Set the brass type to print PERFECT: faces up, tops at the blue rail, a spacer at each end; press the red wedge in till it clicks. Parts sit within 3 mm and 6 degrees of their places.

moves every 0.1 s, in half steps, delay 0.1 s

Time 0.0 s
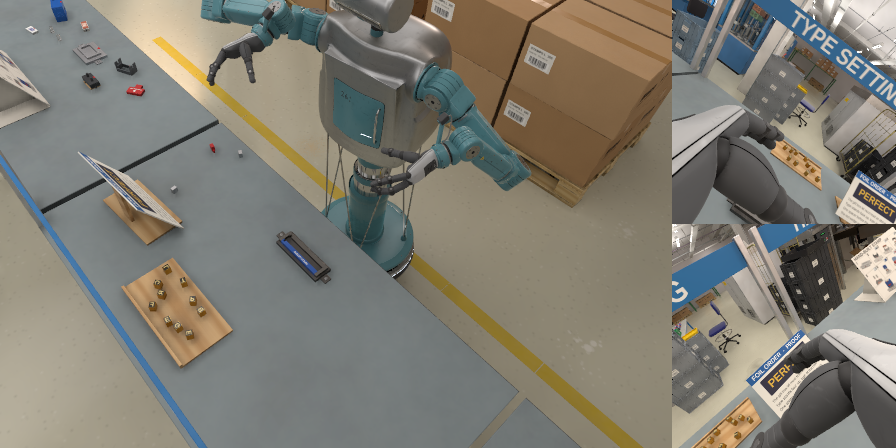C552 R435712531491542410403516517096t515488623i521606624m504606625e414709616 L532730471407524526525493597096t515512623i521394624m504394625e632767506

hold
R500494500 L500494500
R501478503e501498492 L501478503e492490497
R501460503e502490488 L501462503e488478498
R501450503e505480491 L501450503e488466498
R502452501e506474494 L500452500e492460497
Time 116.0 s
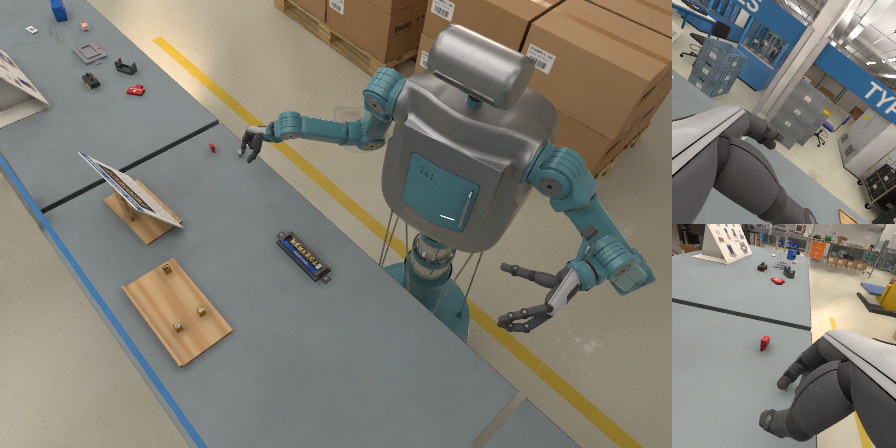C552 R434797550453585476454500589017t515524625i515570626m507544574e533781558 L587716374405524521520493598096t515512623i521394624m504394625e681756414

R508504572495528515500e527486526
R504502537497516509500e515492513
R502502513
hold
hold
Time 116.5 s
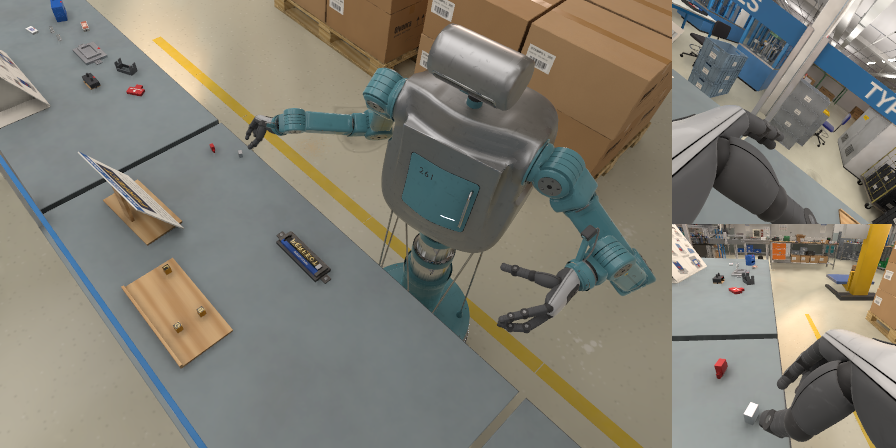C552 R435798564441579482471500596017t515524625i515570626m507544574e540777565 L587716374405525521520493598096t515512623i521394624m504394625e681756414

hold
hold
hold
R498500499
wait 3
R489502496
R477508492500502500500
R466524489
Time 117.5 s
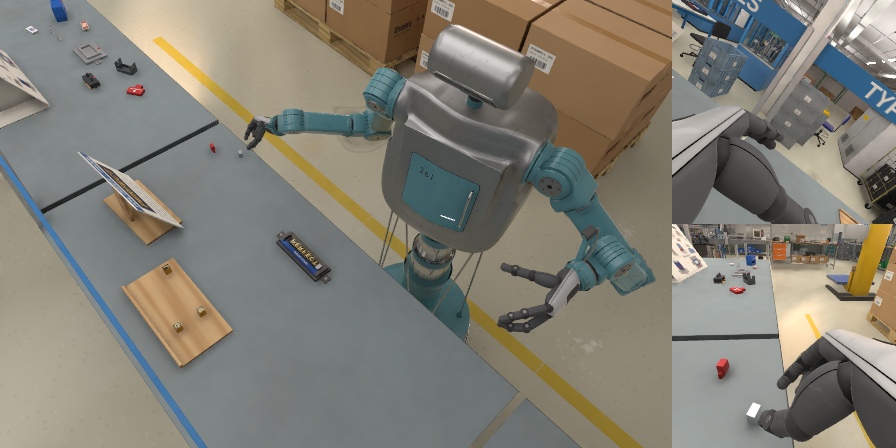C552 R433798563441579482471500596017t515524625i515570626m506544574e539778565 L587716374405524521520493598096t515512623i521394624m504394625e681756414

R462538487
R473534491
R489524496
R498512499
hold
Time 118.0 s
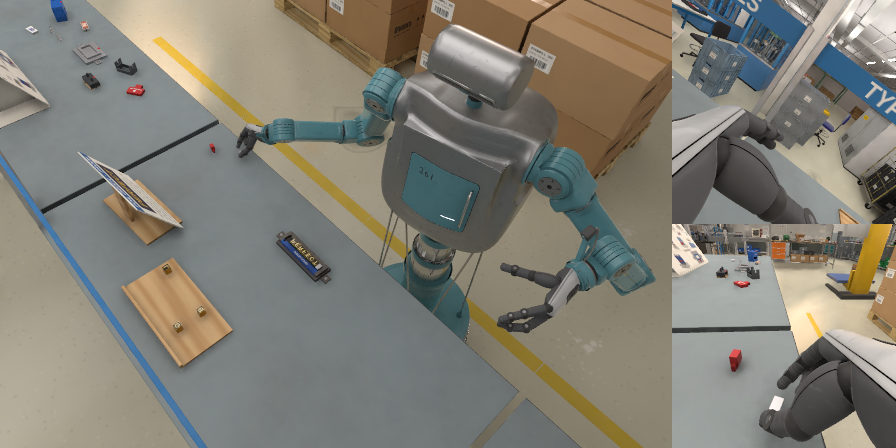C552 R427805561441579483471500596017t515524625i515570626m507544574e533780561 L587716374405525521520492598096t515512623i521394624m504394625e681756414

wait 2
R502502501t501506500i501492500
R502504501
R501504503t500506500i500492500e500496506
R499504502t500505500i501492500
R500502500t500504500i501492500
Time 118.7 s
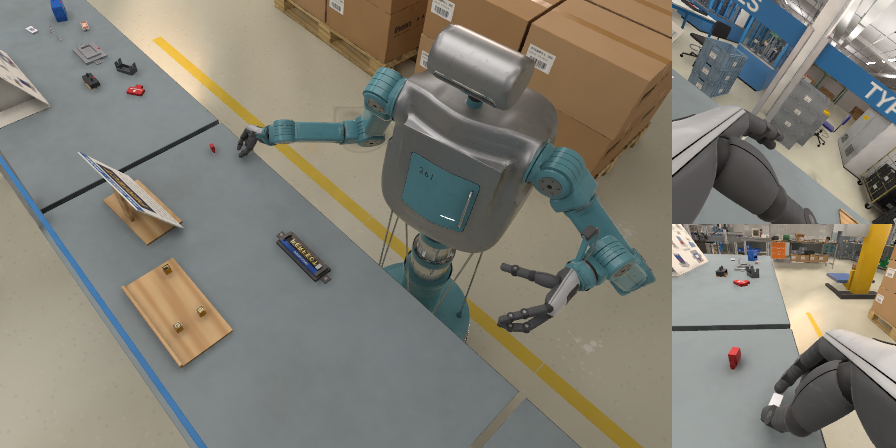C552 R427806561441579483471500596008t516530625i515562626m506544574e533780561 L587716374405525521520493598096t515512623i521394624m504394625e681756414

Rt500501500i501496499
Rt500506498i501493497m500500498
Rt501508497i501493496m500500497
Rt501511497i501491497m500500497
Rt500509498m500500497
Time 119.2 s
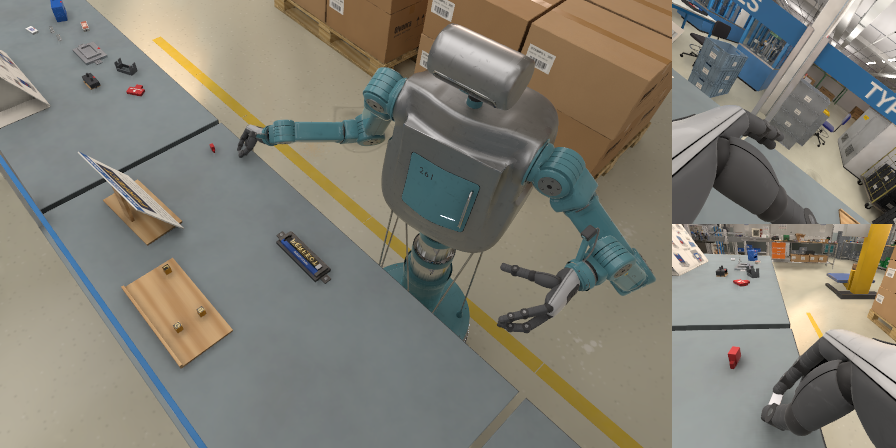C552 R427806561441579483471500596006t515530625i516559626m507544573e533780561 L587716374405525521520492598096t515512623i521394624m504394625e681756414

R500498500m500500497
R500488500
R500472500t501509498m500500497
R497446495500498500500
R495430484500492500500m500500497e479486520
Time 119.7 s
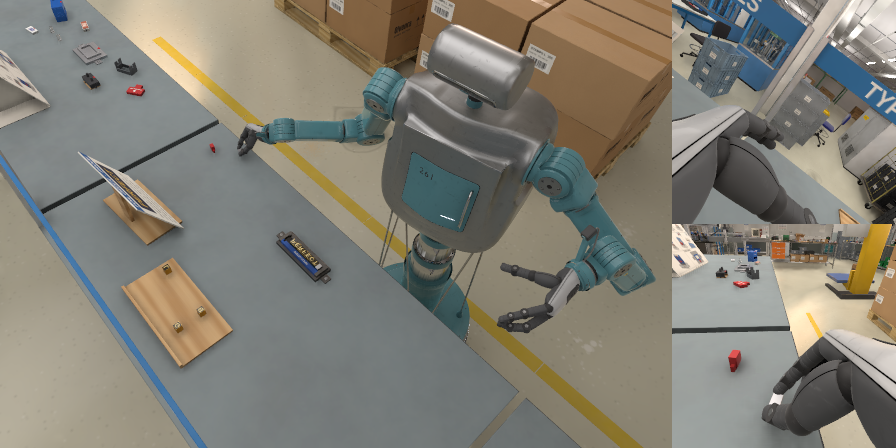C552 R427804561441579483472500596006t515531625i516559626m507544569e533780562 L587716374405525521520492598096t515512623i521394624m504394625e681756414

R487440458500478500500
R482464429500462500500
R482486401500450500500m500501498
R485496386500442500500e478482522
R494498378500438500500e476478528
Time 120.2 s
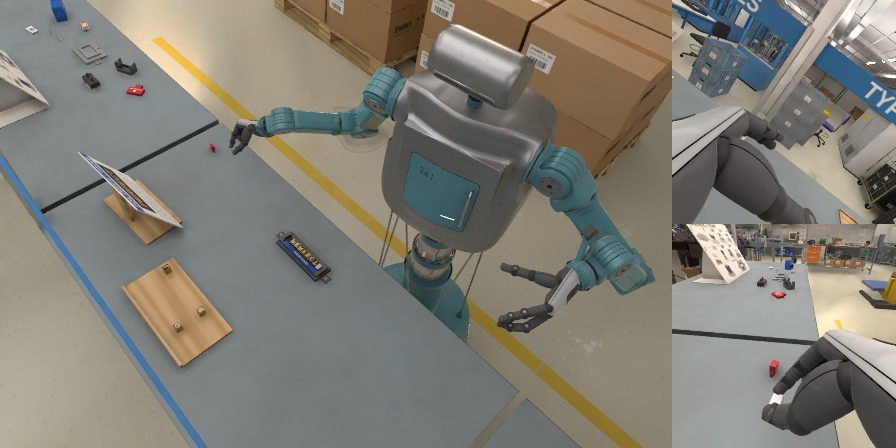C552 R424792546447579469449500586006t515531625i516559626m507544566e527776566 L587716374405525521520493598096t515512623i521394624m504394625e681756414

R505500377498436499500
R518500377498436499500
R527500380500436500500
R538500384500436500500e466468527
R547500389498436499500e461464527
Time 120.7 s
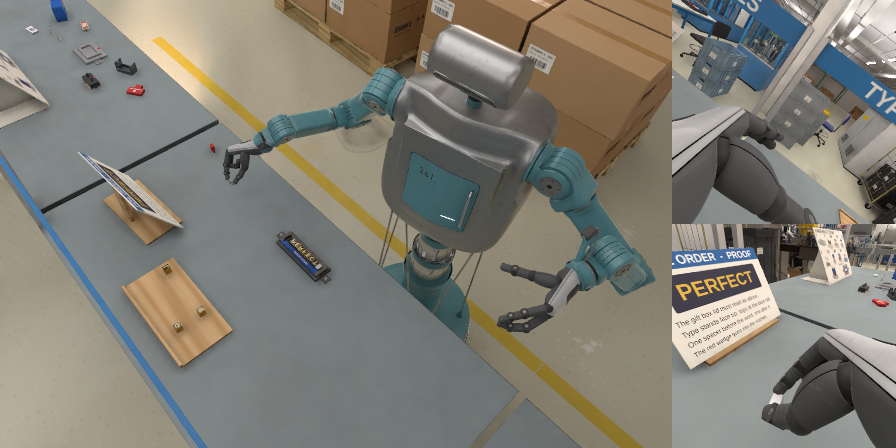C552 R427792513473579445410500545006t515531625i516559626m507545564e520771572 L587716374405525521520492598096t515512623i521394624m504394625e681756414

R558500395498436499500e460462525
R564500401498436499500
R573500408498436499500
R580500417498436499500
R587500428498436499500
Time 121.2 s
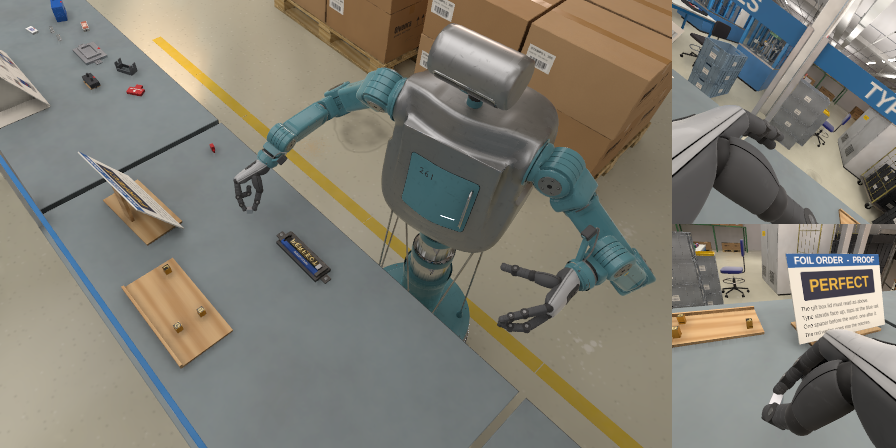C552 R444792486507579439401500488006t515531625i516559626m507545564e509761577 L587716374405525521520493598096t515512623i521394624m504394625e681756414

R588500437500438500500
R584502450500442500500
R573506463499450497500e444448496
R551524479499466497500e460466493
R527538490500482500500
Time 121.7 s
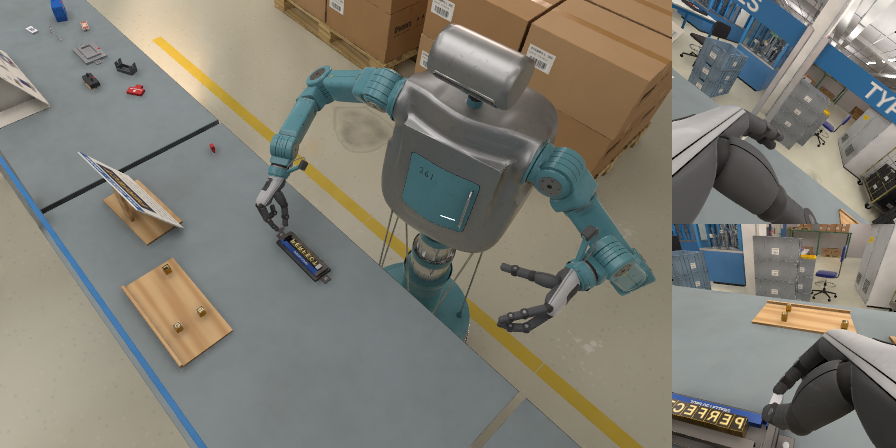C552 R468792471537579451420500440006t515531625i516559626m507545564e495749578 L587716374405525521520492598096t515512623i521394624m504394625e681756414

R510536495500492500500
R504526499
R500514500
R500506500
hold
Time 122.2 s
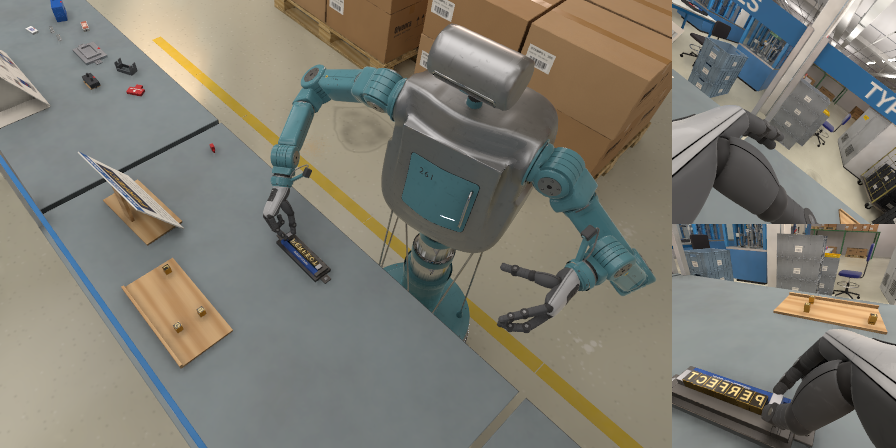C552 R472800470541579455426500433006t515531625i516559626m507545564e493749576 L587716374405525521520493598096t515512623i521394624m504394625e681756414

hold
hold
R501500498498502499500
R501502496499504497500
R503502497
R503502499
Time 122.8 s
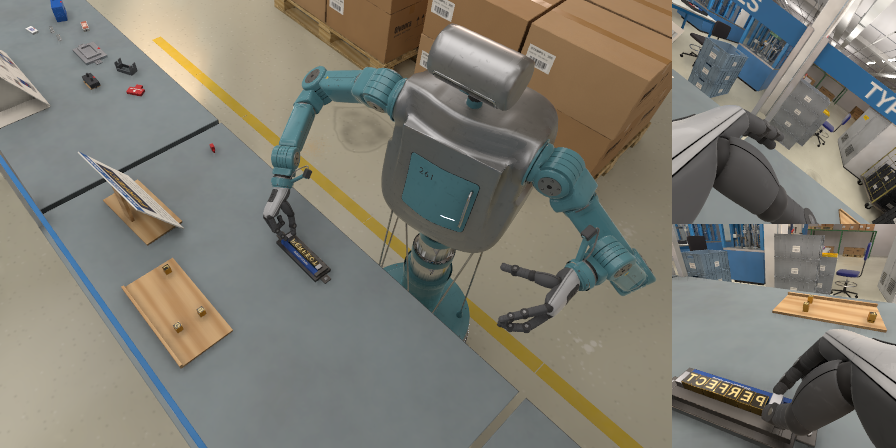C552 R472800470541578453425501434006t515531625i516559626m507545564e493750576 L587716374405525521520493598096t515512623i521394624m504394625e681756414

R501504498
R501506498t502509498i501492498
R501506498
R503508499
R503508497
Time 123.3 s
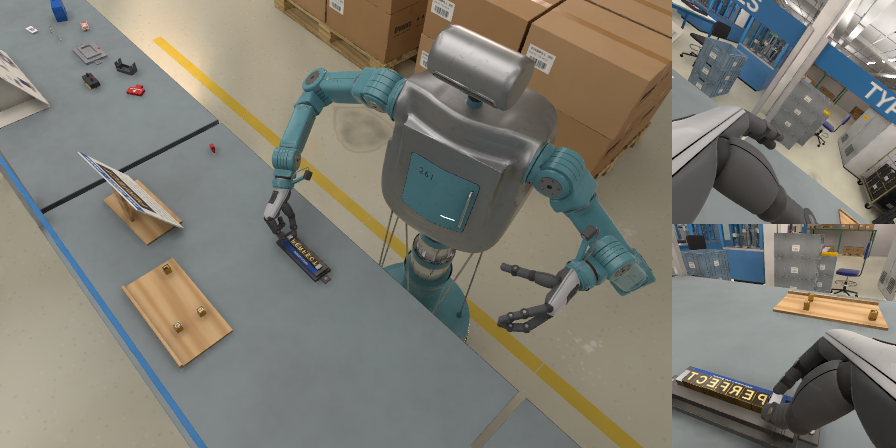C552 R472801469541578453425501434006t516531625i515559626m507545564e494751575 L587716374405525521520493598096t515512623i521394624m504394625e681756414

R503506497
R501504498
hold
hold
R501500498
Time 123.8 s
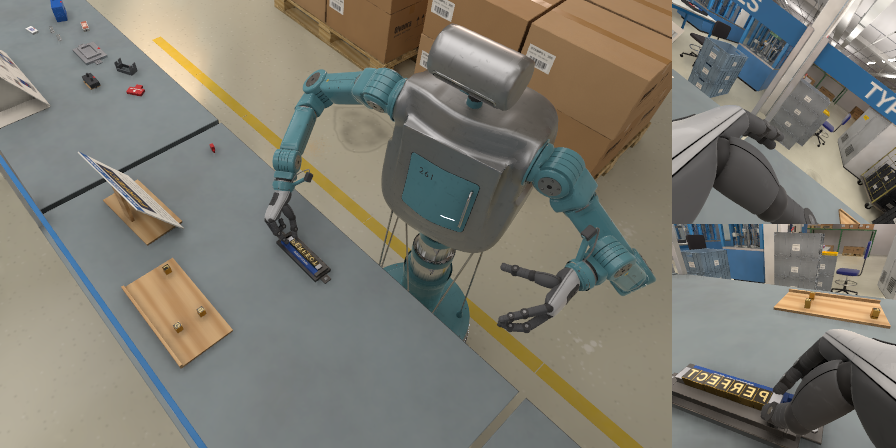C552 R473803469541578453425501434006t516531625i515559626m507545564e494752575 L587716374405525521520493598096t515512623i521394624m504394625e681756414

hold
R500500500
hold
Rt500504499i501496499
R500500500502500501500t499500500i500499500
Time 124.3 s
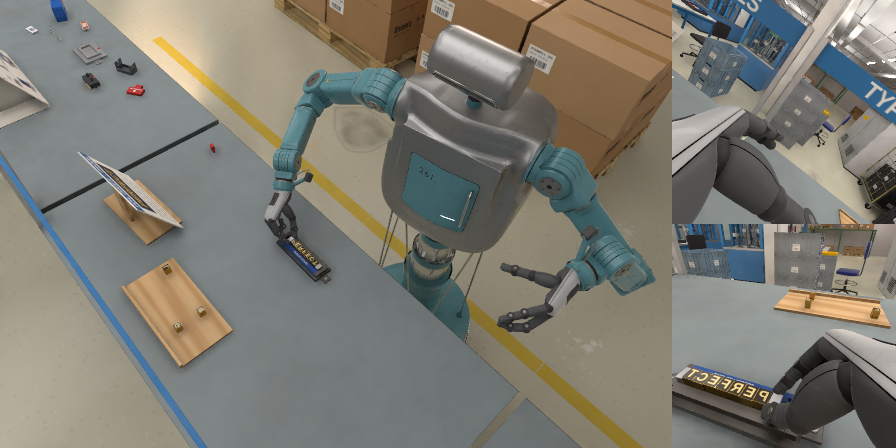C552 R473803469541578453425501434006t516531625i515559626m507545564e494752575 L587716374405525521520493598096t515512623i521394624m504394625e681756414

R500500500503500503500t500499500i500501500
Rt500498500i499502500
Rt501498500i500502500
R500498500502500501500t501497500i500503500
R500492500500500500500t500493499i500509499m500500502
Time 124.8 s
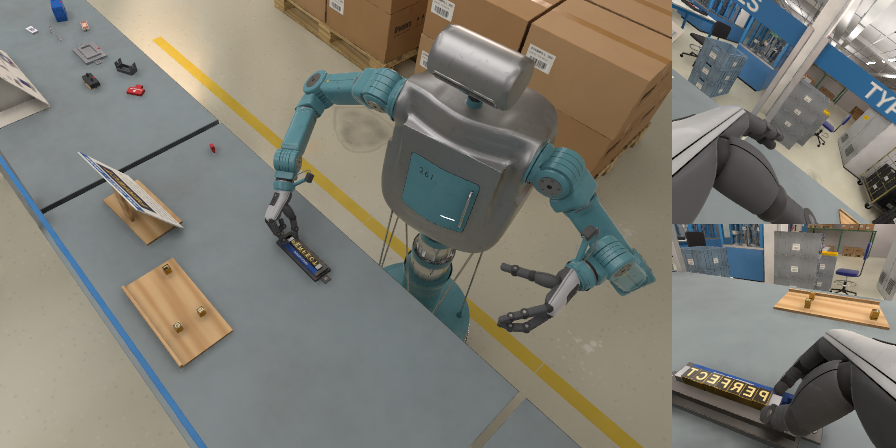C552 R473803469540579455425501434010t516528625i515562626m507545564e494752575 L587716374405525521520493598096t515512623i521394624m504394625e681756414

R500482500497500497500t499495499m500497504
R498472506497502497500t499498499i500506499m500498505
R491456516498508499500t499500500m500500503
R480460535498518499500m499501506
R466478565498530499500
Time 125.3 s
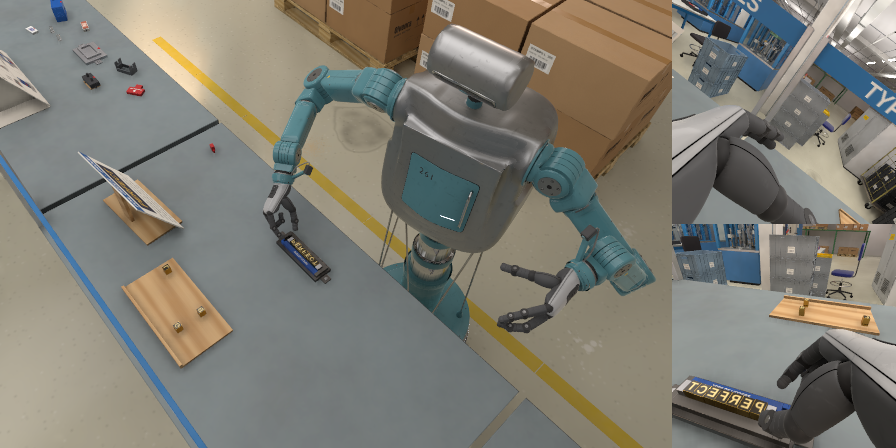C552 R471795471539578452422500438018t516524624i515570625m507543569e495750577 L587716374405525521520492598096t515512623i521394624m504394625e681756414

R451494589498542499500i500499500m500499503
R442500605498550499500m500500502
R439502613498554499500
R439502615500556500500
R439502613500556500500
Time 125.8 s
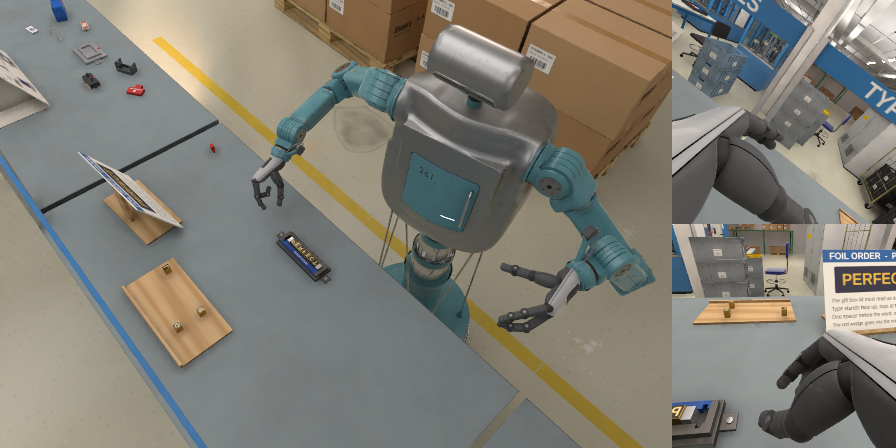C552 R456793496517577438403500474017t515524624i516569625m506543574e516751587 L587716374405524521520492598096t515512623i521394624m504394625e681756414

R438502610498556499500
R438504610497556501500
R438506610497556501500
R438506610497556501500e530536472
R437508608500556500500e515540467
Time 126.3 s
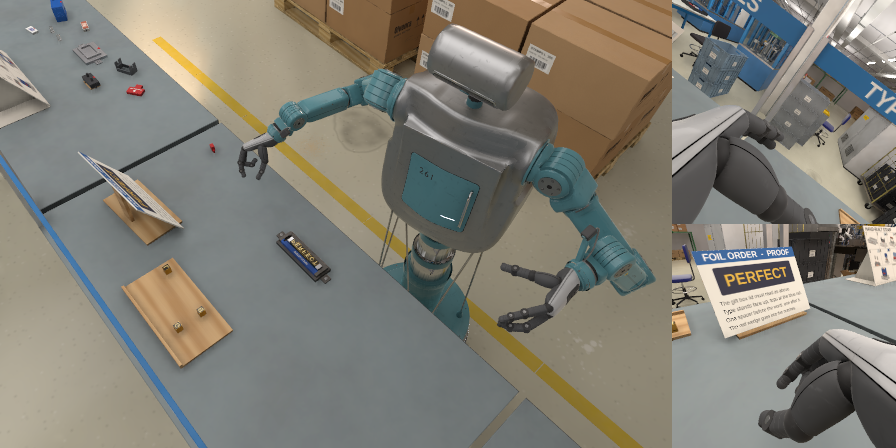C552 R439794525484576437403500524017t515524624i516569625m506543574e533759586 L587716374405524521520493598096t515512623i521394624m504394625e681756414

R438512606500556500500e502544461
R438512606499558502500e489546456
R436510605499556502500
R436510603499556502500
R439510596499552502500
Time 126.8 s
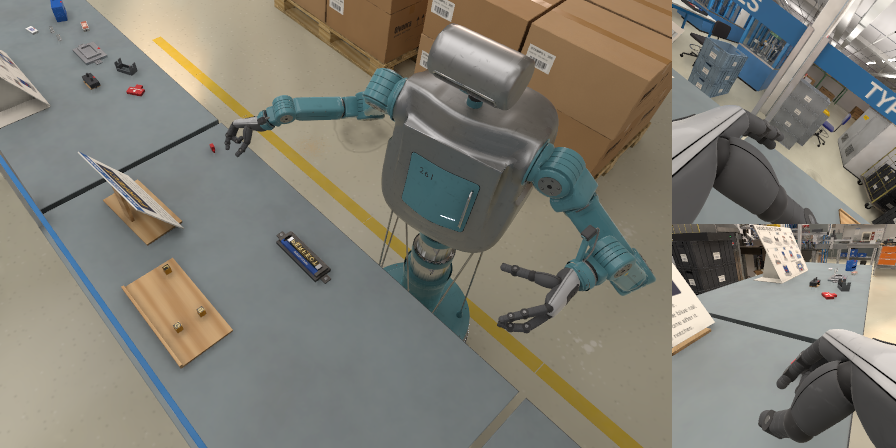C552 R421796554455575451427500568017t515524624i516569625m506543574e533769577 L587716374405524521520492598096t515512623i521394624m504394625e681756414

R448510582499546502500
R460506558499534502500
R474504534501522503500
R487502515502510501500
hold
